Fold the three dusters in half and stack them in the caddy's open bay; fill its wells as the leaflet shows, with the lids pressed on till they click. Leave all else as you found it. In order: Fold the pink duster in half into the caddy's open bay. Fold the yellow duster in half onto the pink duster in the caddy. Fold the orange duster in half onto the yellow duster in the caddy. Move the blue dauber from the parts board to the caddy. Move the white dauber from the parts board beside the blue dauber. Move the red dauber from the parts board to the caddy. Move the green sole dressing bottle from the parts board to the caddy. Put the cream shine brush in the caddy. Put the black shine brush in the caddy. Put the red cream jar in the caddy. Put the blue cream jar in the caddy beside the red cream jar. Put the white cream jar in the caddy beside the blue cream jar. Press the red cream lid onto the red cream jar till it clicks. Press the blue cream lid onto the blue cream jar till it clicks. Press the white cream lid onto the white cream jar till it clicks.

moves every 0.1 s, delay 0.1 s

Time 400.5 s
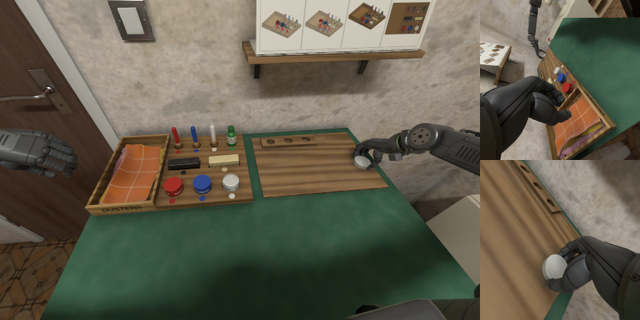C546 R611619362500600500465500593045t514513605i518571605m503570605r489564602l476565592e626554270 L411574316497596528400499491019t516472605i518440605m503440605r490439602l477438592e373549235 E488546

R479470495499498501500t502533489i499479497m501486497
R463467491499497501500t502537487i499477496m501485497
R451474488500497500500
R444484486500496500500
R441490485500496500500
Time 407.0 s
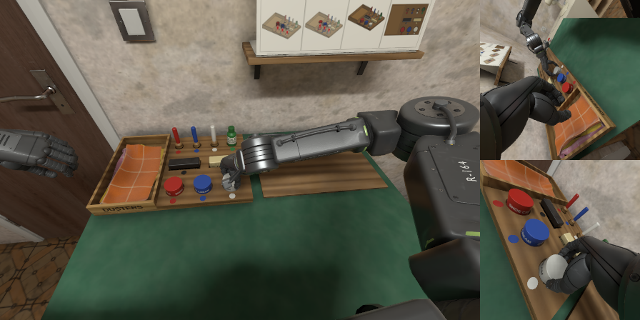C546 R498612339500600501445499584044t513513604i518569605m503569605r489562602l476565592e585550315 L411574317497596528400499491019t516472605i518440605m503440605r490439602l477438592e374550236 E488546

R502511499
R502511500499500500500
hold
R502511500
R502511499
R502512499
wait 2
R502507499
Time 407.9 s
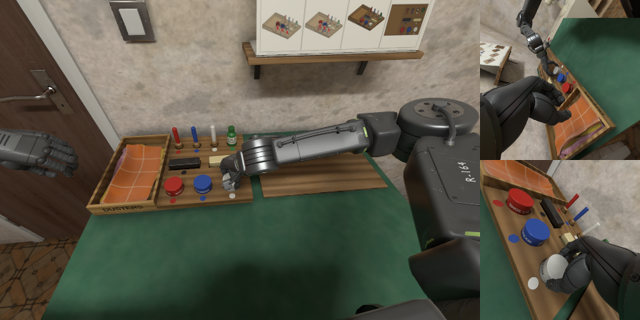C546 R498612339499600501445498584044t513513604i518569605m503569604r489562602l476565592e585550316 L411574317497596528400499491019t516472605i518440605m503440605r490439602l477438592e374550236 E488546

R502503499
R502500500
R502497499
R502495499
R502494499
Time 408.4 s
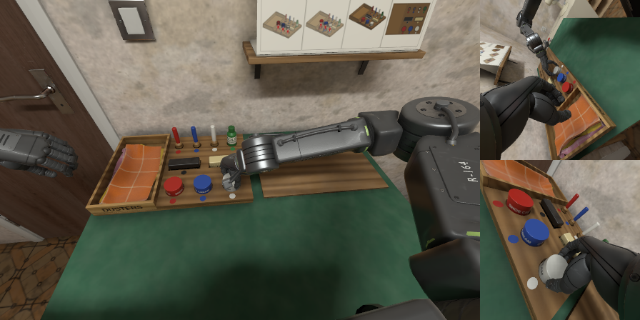C546 R498611338500600500445499584044t513513604i518570605m503570604r489562602l476565592e586550315 L411574316497596528400499491019t516472605i518440605m503440605r490439602l477438592e374550235 E488546

R501494499t503535488i499481497m500487498
Rt502527493i500485499m500490499r500499500
hold
Rt501527493i499485498
Rt501528492i499483498m501488498
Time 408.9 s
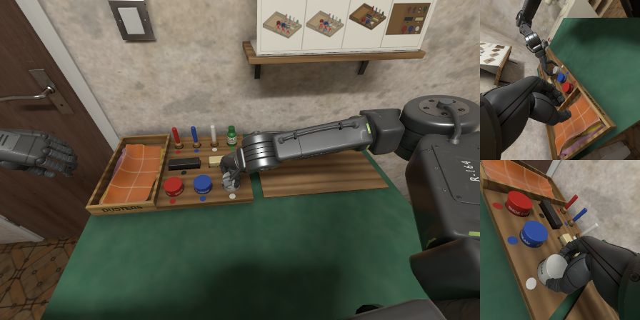C546 R498610338500600500445500584044t514513604i518571606m502570605r489563602l476565592e586549314 L411574316497596528400499491019t516472605i518440605m503440605r490439602l477438592e374549235 E488546

Rt501532490i499481497m501487498r501498499
Rt502535488i499479496m501486497
Rt502537487i499478496
R502500499r500496499
R502502499
R501504499
R501504499t501534489i499480497r501498500
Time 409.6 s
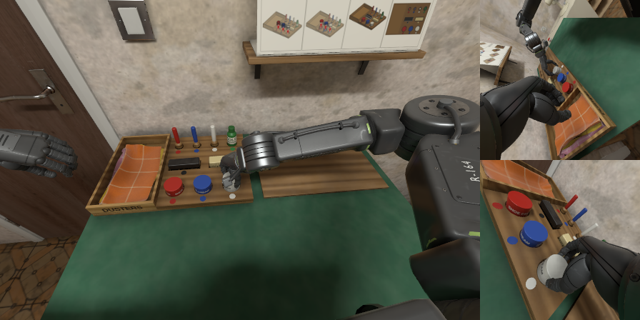C546 R498610338500600500445500584044t514513604i518570605m503570605r489562602l476565592e586549314 L411574316497596528400499491019t516472605i518440605m503440605r490439602l477438592e374550235 E488546

R501503499t501535488i499479496
Rt500528492i499484498m501488498
Rt500526493i499485498m501489498
hold
Rr500498500
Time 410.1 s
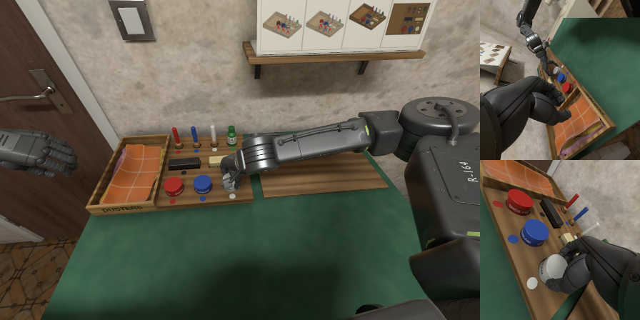C546 R498611338500600500445500584044t514513604i518570605m503570605r489563602l476565592e586550314 L411574316497596528400499491019t516472605i518440605m503440605r490439602l477438592e374550235 E488546

Rt500529492i499483498m501488498
Rt500523495i499487499m501491499
Rt500508499i500495500m500497500r500499500
Rt500499500i500501500m500501500r500501500l500501500
Rt500499500i500501500m500501500r500502500l500502500
Rt500499500i500502500m500502500r500503500l500503500
Rt500498500i500502500m500502500r500503500l500503500
Rt500494500i500506500m500506500r500507500l500507500
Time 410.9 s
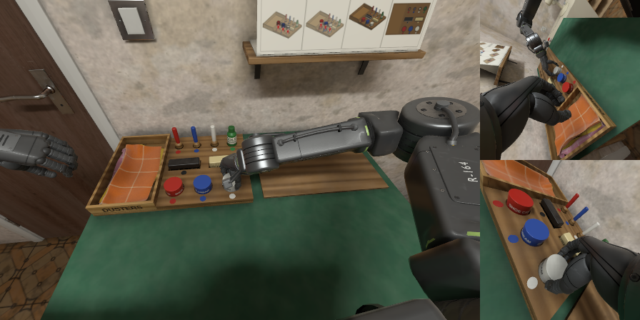C546 R498611338500600500445500584049t514510605i518572605m503572605r489564602l476567592e586550314 L411574316497596528400499491019t516472605i518440605m503440605r490439602l477438592e374550235 E488546

Rt499487499i500510500m500510500r500514500l500512498
Rt499486500i499512500m500513500r500516500l500513497
Rt499490500i499507500m500508500
Ri499501500m501502500
Ri500497500m501498500
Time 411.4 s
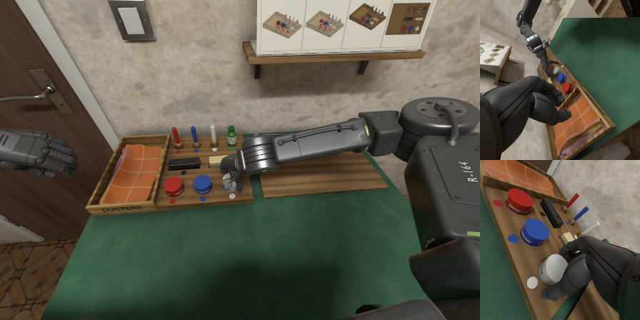C546 R498611338500600500445500584077t513495605i518586605m503585605r489582603l476582589e586550314 L411574316497596528400499491019t516472605i518440605m503440605r490439602l477438592e374550235 E488546

Rt500501500
hold
R501499499
R501493499
R502485499
